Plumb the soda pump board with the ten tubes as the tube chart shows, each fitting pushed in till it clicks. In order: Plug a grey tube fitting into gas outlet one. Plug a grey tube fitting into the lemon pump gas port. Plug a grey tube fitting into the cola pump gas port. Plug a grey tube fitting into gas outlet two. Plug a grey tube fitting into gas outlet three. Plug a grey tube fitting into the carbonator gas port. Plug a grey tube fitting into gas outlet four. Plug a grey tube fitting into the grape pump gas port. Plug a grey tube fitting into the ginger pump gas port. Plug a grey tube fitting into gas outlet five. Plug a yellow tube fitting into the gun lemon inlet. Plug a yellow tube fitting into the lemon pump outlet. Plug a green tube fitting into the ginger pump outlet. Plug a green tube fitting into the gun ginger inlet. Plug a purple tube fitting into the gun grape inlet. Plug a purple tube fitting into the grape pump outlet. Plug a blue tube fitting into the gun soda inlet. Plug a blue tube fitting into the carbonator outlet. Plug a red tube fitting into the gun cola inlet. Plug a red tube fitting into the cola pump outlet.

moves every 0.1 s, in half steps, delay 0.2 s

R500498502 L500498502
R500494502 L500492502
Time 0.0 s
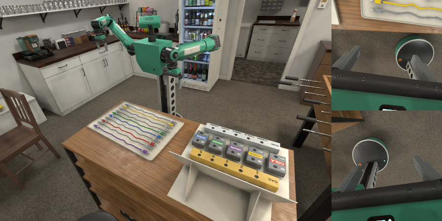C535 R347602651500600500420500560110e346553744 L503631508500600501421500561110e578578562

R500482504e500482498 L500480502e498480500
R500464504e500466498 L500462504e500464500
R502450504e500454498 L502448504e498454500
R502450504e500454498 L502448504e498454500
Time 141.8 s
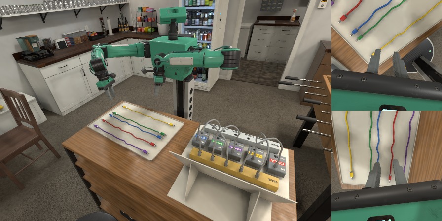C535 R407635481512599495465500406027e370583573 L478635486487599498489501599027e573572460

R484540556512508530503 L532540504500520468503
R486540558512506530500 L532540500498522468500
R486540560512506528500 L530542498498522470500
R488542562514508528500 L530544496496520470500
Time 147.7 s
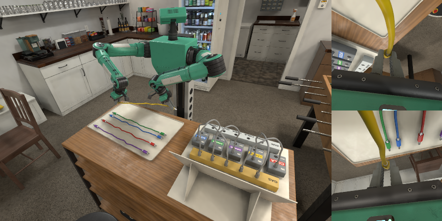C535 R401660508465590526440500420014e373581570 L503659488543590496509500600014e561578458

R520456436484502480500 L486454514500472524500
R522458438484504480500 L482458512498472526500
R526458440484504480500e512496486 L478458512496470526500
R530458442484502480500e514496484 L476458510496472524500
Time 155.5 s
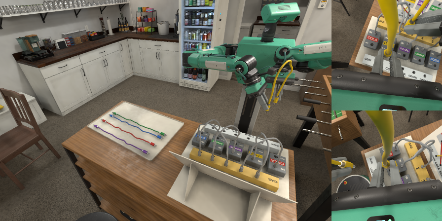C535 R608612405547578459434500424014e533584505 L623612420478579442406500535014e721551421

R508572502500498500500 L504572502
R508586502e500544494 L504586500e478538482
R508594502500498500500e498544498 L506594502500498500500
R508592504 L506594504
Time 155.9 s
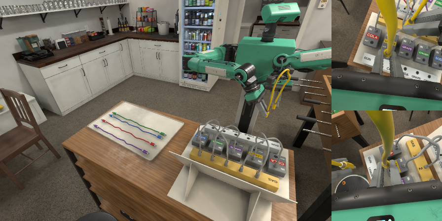C535 R610626405547578460435500424014e532592505 L624626420479579442406500535014e718558418

R506594504 L504594504
R506594502500500502500 L504594504
R504594502e506548494 L502594502e472554484
R502592504e506546496 L502592502e470550488
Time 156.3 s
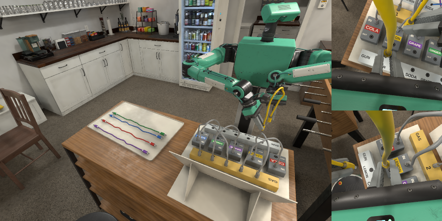C535 R611646405547579460436500423014e532602504 L625646420479579442406500534014e713569413

R502582504500498500500e508544496 L502582504498500500500
R502572504 L502572504
R502554502 L502554502
R502536502 L502536502
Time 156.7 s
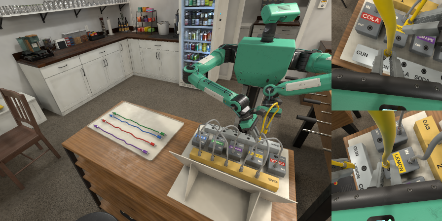C535 R611664405548579461436500423014e533611504 L625665421479579442406500534014e708579411

R500516504 L500516502
R500504504
hold
hold
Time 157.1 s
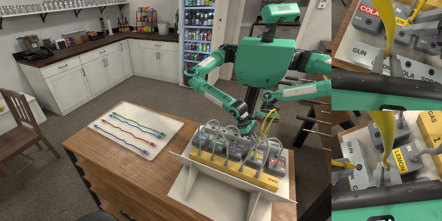C535 R611670405548579461436500423014e534614504 L625670421479579442406500534014e707583410

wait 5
R502504502 L502506500
R502512500 L504516500
R500516500 L504520500
R500516502 L502518500e490508500
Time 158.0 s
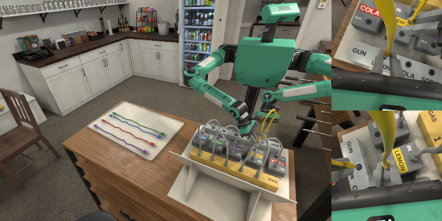C535 R611671405548579461436500423014e534615504 L625671420479579442406499534014e707584410

R500518504 L502518502500500498500
R500520504500500502500 L500518504502500498500
R500524504 L500522504
R502526502502500502500 L502524502
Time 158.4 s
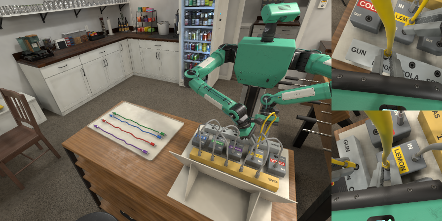C535 R611675405547579461436500423014e535617504 L625676420479579442406500534014e706586410

R502530502 L502530502504502498500
R502528502502500502500 L502526502
L502524502506500498500
R502524500 L502518502
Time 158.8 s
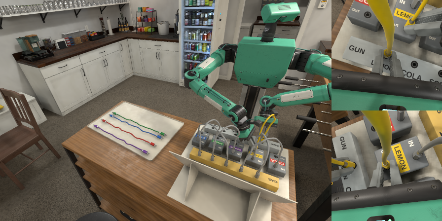C535 R611677405547579460436499423014e535619504 L625679420479579442406500534014e705589409

hold
R502518502504500504500
Re508494490
hold
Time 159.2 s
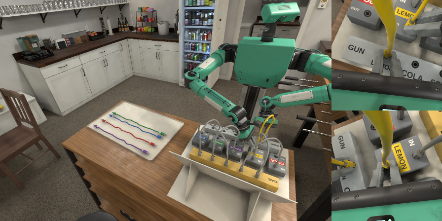C535 R611678405547579460436499423014e536619504 L625679420479579442406500534014e705589409

hold
R502506500502500500500 L502504502502500498500
R502496500502500498500 L502496502500500500500
R502494500 L502494502
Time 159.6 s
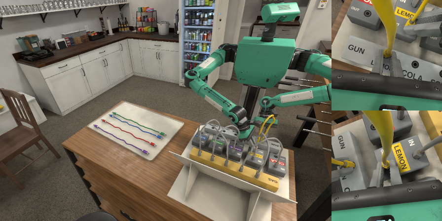C535 R611678405547579460436499423014e535618504 L625679420479579442406500534014e705589409

hold
R502494502498500500500
hold
R502494502498500500500
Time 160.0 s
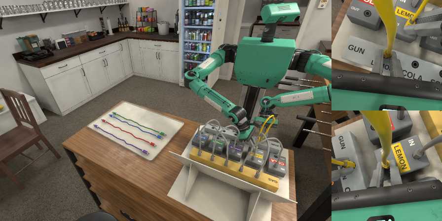C535 R611678405548579461436501423014e535618504 L625679420479579443406499534014e706589409

hold
R502498504500500500500 L502498502500500500500
hold
hold
hold
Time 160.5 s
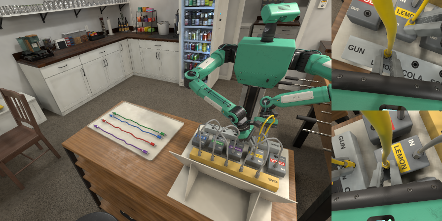C535 R611678405547579461436500423014e535618504 L625679420479579443406499534014e706589409

L502498502500500500500
hold
R502498502
hold
R502498502500500500513 L500498502500500500513
hold
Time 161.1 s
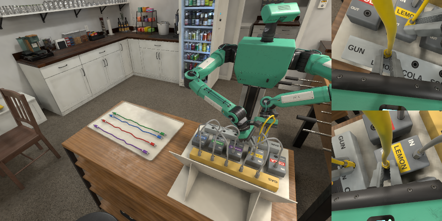C535 R611678405547579461436500423014e535618504 L625679420479579443406499534014e706589409

R500498502
R492490508 L504490510498500498500
R484478516498500500500 L508478524496500498500
R474460522 L510460536
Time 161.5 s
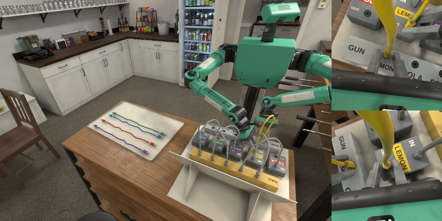C535 R611678405547579461436500423027e535618504 L626678420479579443406499534027e706589409

R472444528 L512444542e500468504
R476426522 L510428534e506454506
R486414514 L506414522e512444510
R494408508 L504406512e522442512
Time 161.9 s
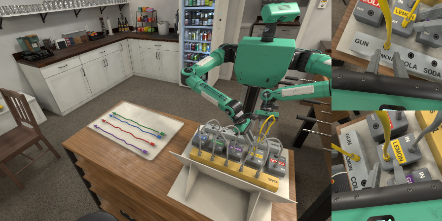C535 R605666410547579460436499423027e529612509 L628667428479579442406500534027e706582410

R498406506 L502404506e524442514
R498406504 L500404506e526444514
R498404504 L500404506e526444516
R500406504 L502404506e528448518
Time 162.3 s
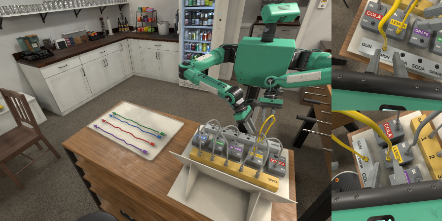C535 R604647411547579460436500423027e527602511 L628647429479579442406500534027e711569413

R500406504500500498500 L502404506e528452518
R500408504 L500408504e524452520
R500412504 L500412504502498502500
R500424502 L500422504
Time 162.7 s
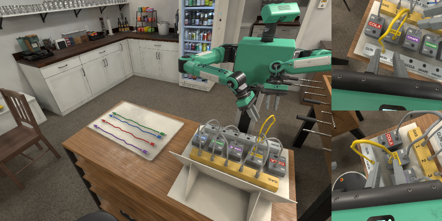C535 R604627411548579461436500423027e527593511 L629628430479579442406500534027e717558417

R500440502e506470498 L500438502500500500500
R502462502 L500462502
R502482502 L500484502
L500496502
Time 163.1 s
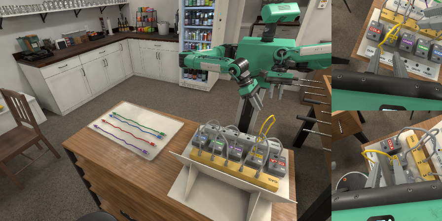C535 R604615411548579461436500423027e528586511 L629615430479579442406500534027e721553420

hold
hold
hold
hold
L502498504
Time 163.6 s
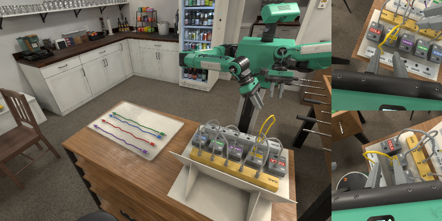C535 R604614411548579461436500423027e528586511 L629615430479579442406500534027e721553420

hold
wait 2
B500498500
B502493500
B503487499
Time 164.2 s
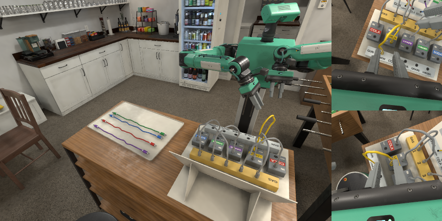C535 R604615411548579461436500423027e528586511 L629615430479579442406500534027e721553420

L494500504 B505480499
B506473498
B508466498
B510460498
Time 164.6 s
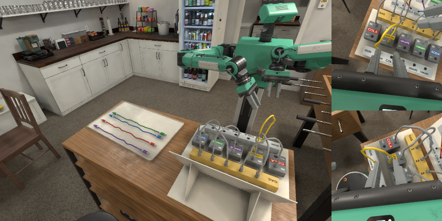C535 R598614413547579461436500423027e520586514 L623615432479579442406500534027e712553422

B511455498
B512450497
B513445496
B514440496
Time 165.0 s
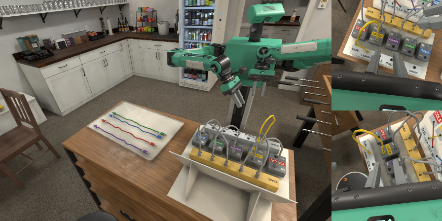C535 R579615419547579460435500424027e501586520 L604615438478579442406500535027e693553428

B515436497
B516434497
B516431496
B516429495
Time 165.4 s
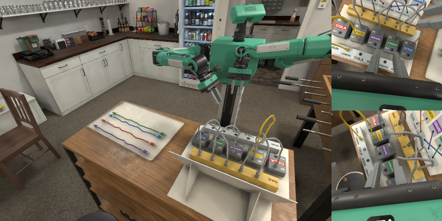C535 R552614428547579460435500424027e474586530 L577615446478579443407500536027e666553435

B517428496
B517428496
B517428496
L502498502 B517428496
